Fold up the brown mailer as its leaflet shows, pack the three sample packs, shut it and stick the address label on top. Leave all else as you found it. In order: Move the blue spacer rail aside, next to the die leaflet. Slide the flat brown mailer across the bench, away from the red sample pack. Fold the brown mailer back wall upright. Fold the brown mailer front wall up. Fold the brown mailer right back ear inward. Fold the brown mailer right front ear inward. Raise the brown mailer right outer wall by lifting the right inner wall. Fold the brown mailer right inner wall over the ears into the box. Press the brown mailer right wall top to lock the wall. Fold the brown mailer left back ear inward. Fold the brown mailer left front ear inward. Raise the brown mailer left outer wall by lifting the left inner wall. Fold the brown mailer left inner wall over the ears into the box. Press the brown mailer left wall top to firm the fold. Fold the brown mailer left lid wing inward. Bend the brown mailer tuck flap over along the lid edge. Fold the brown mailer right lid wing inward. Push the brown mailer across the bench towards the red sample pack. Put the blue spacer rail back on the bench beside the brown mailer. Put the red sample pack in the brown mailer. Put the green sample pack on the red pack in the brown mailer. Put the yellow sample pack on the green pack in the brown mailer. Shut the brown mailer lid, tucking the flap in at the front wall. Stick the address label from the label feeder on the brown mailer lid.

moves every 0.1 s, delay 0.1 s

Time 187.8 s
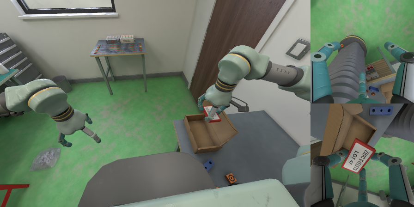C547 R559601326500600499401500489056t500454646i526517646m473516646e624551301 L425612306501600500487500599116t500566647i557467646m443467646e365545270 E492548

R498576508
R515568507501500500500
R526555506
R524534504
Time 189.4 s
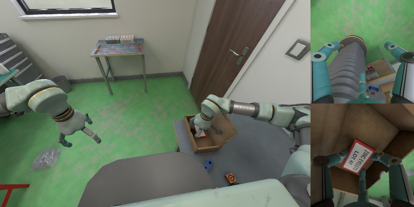C547 R565652331500600500401500489056t500454646i526517646m473516645e623575297 L425612306500600500487500599116t500566647i557467646m443467646e365545270 E492548

hold
hold
hold
hold
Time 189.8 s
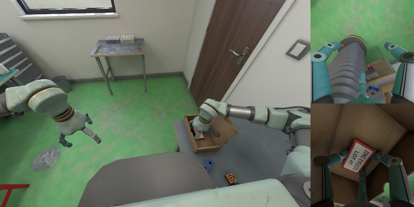C547 R565657331500600500401500489056t500454646i526517646m473516645e622577297 L425612306500600500487500599116t500566647i557467646m443467646e365545270 E492548

R500499499t500508499i498495499m501496500
Rt500499500i499500500m501500500
Rt500499500i501501500m499501500
Rt500498500i503501500m497501500
Rt500497500i504501500m496501500
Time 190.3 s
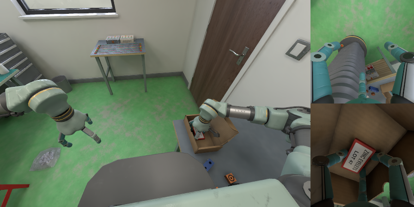C547 R565657331500600500401500489058t500452647i525518646m473517646e622577297 L425612306500600500487500599116t500566647i557467646m443467646e365545270 E492548

Rt500493500i513505500m488506500
Rt500485500i521511501m481510501
Rt500482500i526514501m476513501
Rt500486500i520511500m481510500
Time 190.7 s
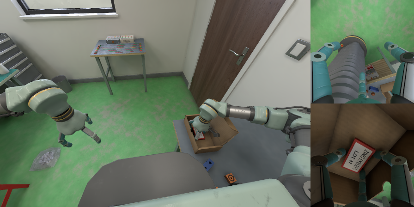C547 R564657331500600500401500489072t500447647i533521646m465521646e622577297 L425612306500600500487500599116t500566647i557467646m443467646e365545270 E492548

Rt500495500
Rt500501500
Rt500503500m498501500
hold
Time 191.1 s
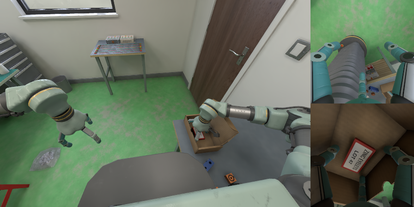C547 R564657332500600500401500489115t500434647i556533647m443533646e622577297 L425612306500600500487500599116t500566647i557467646m443467646e365545270 E492548

Ri502500500
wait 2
R500489499
R500471499i500501500
R498454499
R494445498
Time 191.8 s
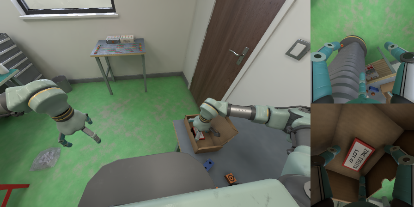C547 R564654331500600500401500489116t500434647i558533647m443533646e623576297 L425612306500600500487500599116t500566647i557467646m443467646e365545270 E492548

R483444496
R468446492
R462444489
R467438487e482474526
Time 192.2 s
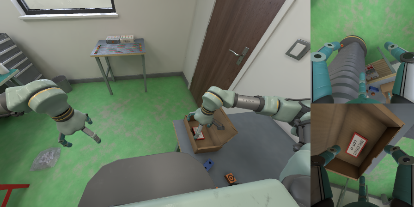C547 R560636331500600500401500489116t500434647i557533647m443533646e623569300 L425612306500600500487500599116t500566647i557467646m443467646e365545270 E492548

R481430486
R497424485500501500500
R513421484500503500500
R527422483500505500500
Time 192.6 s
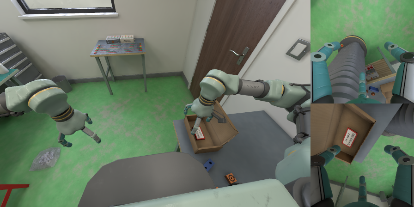C547 R552614326500600501401500490116t500434647i557533647m443533646e619558306 L425612306501600500487500599116t500566647i557467646m443467646e365545270 E492548

R542434480499507500500
R557453477499510500500
R569471473499513500500
R576482471499515500500
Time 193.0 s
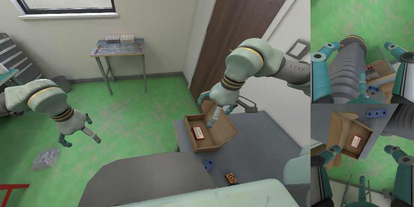C547 R564591321500600501400500497116t500434647i557533647m443533646e628547296 L425612306501600500487500599116t500566647i557467646m443467646e365545270 E492548

R579489468500518500500
R578496466500521500500
R577502463500524500500
R576505462500525499500
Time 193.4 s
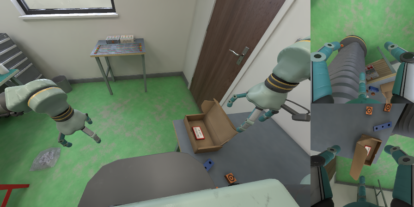C547 R589587311499600501401499517116t500434647i557533647m443533646e641548267 L425612306500600500487500599116t500566647i557467646m443467646e365545270 E492548

R575507461499525499500e507511417
R573508458499525499500e499510420
R570511454500524499500e493509424
R566513449500522499500e488506425
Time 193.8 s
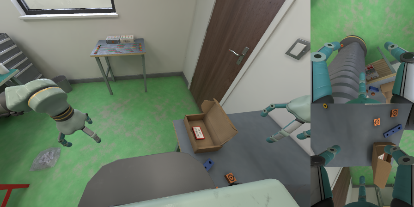C547 R615589298499600500410499544116t500434647i557533647m443533646e644551238 L425611306500600500487500599116t500566647i557467646m443467646e365545270 E492548

R563516445500521499500e484506430
R561517443500521499500e480506435
R561518443500521499500e479506443
R561516444500521499500e479504452
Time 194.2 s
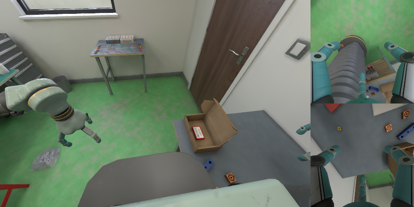C547 R637594281499600500425499566116t500434647i557533647m443533646e639554213 L425611307500600500487500599116t500566647i557467646m443467646e365545271 E492548

R561518444499521499500e481504461
R561518444499521499500e483504468
R560522443500520499500e486507476
R557527443500518499500e488510481
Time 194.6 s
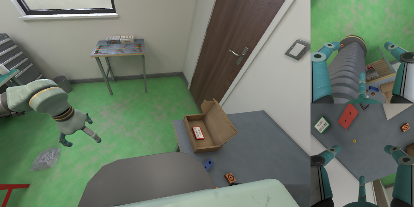C547 R658601262499600500443499582116t500434647i557533647m443533647e633556198 L425612307500600500487500599116t500566647i557467646m443467646e365545271 E492548

R554531443500517499500e490514486
R553535443500516499500e494516493
R553536443500516500500e498516500
R552536444500516500500e502516507
